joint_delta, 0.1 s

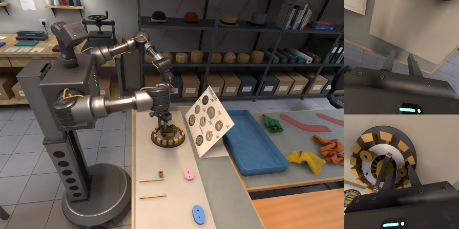R joints 97 3 -111 89 -69 7 138, 513 -38 73, 0 0 -100, -62 78 0, 33. L joints 108 18 -123 90 -62 17 -98, 568 180 126, 0 0 -100, -99 -17 0, 35. Torso joints 735. Base. Camera 328 -964 904, 20 77 -61, 98 -20 7

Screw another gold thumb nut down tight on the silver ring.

R534488451512550529221503 L503502502503498501501500 T498 B500500500
